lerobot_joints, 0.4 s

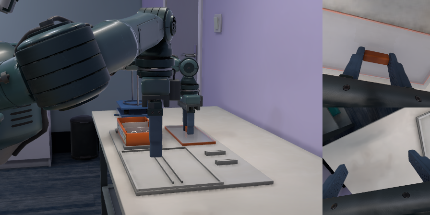R joints 108 40 -88 111 -71 98 -107, 393 -136 958, 0 0 -100, 0 100 0, 110. L joints 103 60 -110 67 99 -84 16, 518 483 834, 0 1 -100, -18 98 1, 42. Torso joints 263. Base. Camera 377 -887 1157, 4 98 -18, 100 -4 0
{"right_j1.pos": 108.5, "right_j2.pos": 40.2, "right_j3.pos": -87.7, "right_j4.pos": 111.2, "right_j5.pos": -71.5, "right_j6.pos": 97.8, "right_j7.pos": -107.5, "right_grip.pos": 100, "left_j1.pos": 102.7, "left_j2.pos": 60.1, "left_j3.pos": -110.1, "left_j4.pos": 66.8, "left_j5.pos": 99.0, "left_j6.pos": -84.1, "left_j7.pos": 15.6, "left_grip.pos": 38, "t1.pos": 263.4, "forward.pos": 0.0, "left.pos": 0.0, "turn_left.pos": 0.0}

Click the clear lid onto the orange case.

{"right_j1.pos": 108.5, "right_j2.pos": 40.2, "right_j3.pos": -87.7, "right_j4.pos": 111.2, "right_j5.pos": -71.4, "right_j6.pos": 97.8, "right_j7.pos": -107.4, "right_grip.pos": 100, "left_j1.pos": 108.5, "left_j2.pos": 61.5, "left_j3.pos": -107.3, "left_j4.pos": 68.9, "left_j5.pos": 98.0, "left_j6.pos": -92.1, "left_j7.pos": 16.6, "left_grip.pos": 29, "t1.pos": 263.4, "forward.pos": -0.1, "left.pos": 0.1, "turn_left.pos": 0.0}
